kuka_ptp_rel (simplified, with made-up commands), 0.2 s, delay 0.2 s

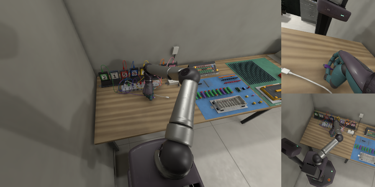R joints 30 77 52 65 -39 99 -127, 510 -54 22, -14 -23 -96, -88 47 2, 0, tips 18 37 105, 18 58 107, 7 45 61, -10 44 55, -22 42 50. Torso joints 680. Base. Camera 17 139 759, 60 -12 -79, -19 -98 0

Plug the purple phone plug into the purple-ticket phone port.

PTP_REL {A1 6.02, A2 -2.82, A3 3.56, A4 4.96, A5 2.11, A6 -5.32, A7 -1.00}
SET_thumb({thumb_x 0.8, thumb_y 4.8, thumb_z -3.2})
SET_index({index_x 1.0, index_y -4.0, index_z -2.9})
SET_ring({ring_x 0.1, ring_y -0.2, ring_z 0.9})
SET_little({little_x 0.6, little_y -0.5, little_z 1.1})
